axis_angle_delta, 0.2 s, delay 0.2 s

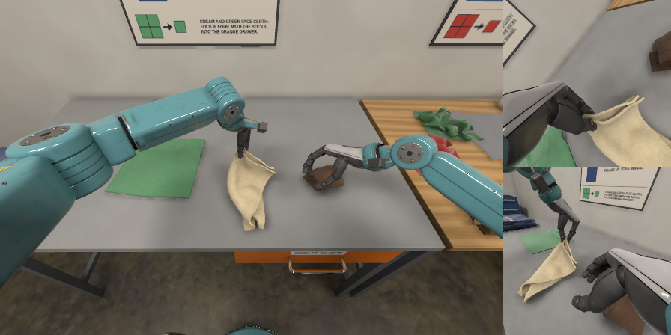R 492 -164 951, -20 53 -82, 92 38 3, 40, tips 15 19 124, 21 74 125, 4 74 126. L 593 27 948, -17 3 -98, -96 21 17, 0, tips 12 -36 126, 21 -49 125, 4 -52 126. Base. Head 0 49. Camera 134 0 1397, 66 0 -75, 0 -100 0

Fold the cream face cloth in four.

right position: 3.0 2.8 -0.7; rotation: 0.70 0.40 -0.59 10.6; gripper: 4.1; thumb: 0.0 -0.1 0.0; index: 0.0 0.1 0.0; middle: 0.0 0.0 0.0
left position: 0.0 0.0 0.0; rotation: 0.04 0.99 -0.11 0.1; thumb: 0.9 -4.5 -2.4; index: -0.4 2.6 -1.5; middle: 0.1 1.6 -0.9
base: 0.0 0.0 0.0
